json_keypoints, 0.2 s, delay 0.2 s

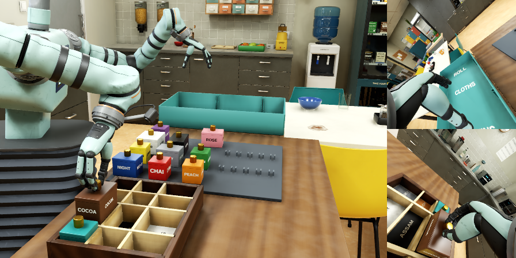R 263 -569 120, -2 -2 -100, -58 -82 3, 10, tips 11 29 105, 19 52 106, 3 50 105. L 565 242 240, 0 0 -100, -100 0 0, 81, tips 13 10 103, 18 -89 104, 3 -90 105. Base. Camera 357 -1286 438, 12 95 -28, 99 -12 1
{"right": {"points": [264.6, -566.4, 239.5, 271.3, -556.9, 119.1, 254.1, -581.3, 119.9], "thumb": [11.3, 28.7, 104.8], "index": [19.0, 52.3, 105.7], "middle": [3.5, 50.2, 104.7]}, "left": {"points": [565.5, 241.6, 360.2, 514.9, 241.8, 240.4, 615.5, 241.8, 240.1], "thumb": [12.8, 10.3, 103.3], "index": [17.8, -89.0, 104.3], "middle": [3.5, -89.5, 105.3]}, "base": [0.0, 0.0, 0.000]}

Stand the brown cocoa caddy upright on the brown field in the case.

{"right": {"points": [264.2, -565.5, 215.2, 268.2, -560.0, 95.0, 256.6, -576.3, 95.6], "thumb": [12.5, 40.3, 101.6], "index": [18.1, 45.5, 103.5], "middle": [3.8, 45.6, 102.6]}, "left": {"points": [565.4, 241.8, 360.3, 514.7, 241.9, 240.4, 615.3, 241.9, 240.1]}, "base": [0.1, 0.1, 0.000]}
